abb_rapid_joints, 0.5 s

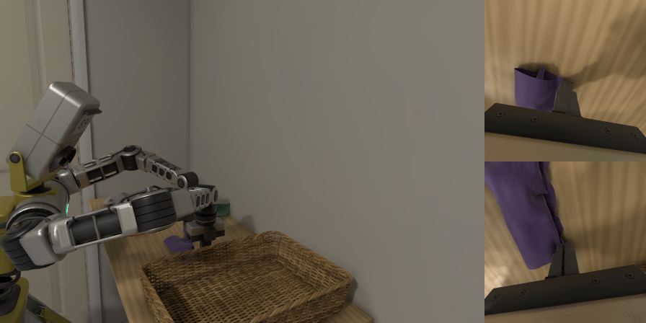R joints 112 29 -114 87 -70 79 -42, 494 -141 18, 1 0 -100, 100 6 1, 2. L joints 108 14 -109 80 110 -80 -26, 487 37 14, 0 0 -100, 100 6 0, 0. Torso joints 278. Base. Camera 181 -1028 532, 43 88 -21, 90 -43 4
T_ROB_R: MoveAbsJ [112.0,29.3,-114.0,87.1,-70.4,78.8,-41.6], vmax, fine, tool0;
T_ROB_R: g_MoveTo 1.7;
T_ROB_L: MoveAbsJ [108.2,13.9,-109.0,79.5,110.0,-79.7,-25.5], vmax, fine, tool0;
T_ROB_L: g_MoveTo 0.0;
Set_torso [278.4];
Set_base [0.0,0.0,0.0];

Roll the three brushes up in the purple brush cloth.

T_ROB_R: MoveAbsJ [112.0,29.3,-113.9,87.1,-70.3,78.8,-41.7], vmax, fine, tool0;
T_ROB_R: g_MoveTo 0.3;
T_ROB_L: MoveAbsJ [107.9,13.9,-109.1,79.6,110.0,-79.6,-25.5], vmax, fine, tool0;
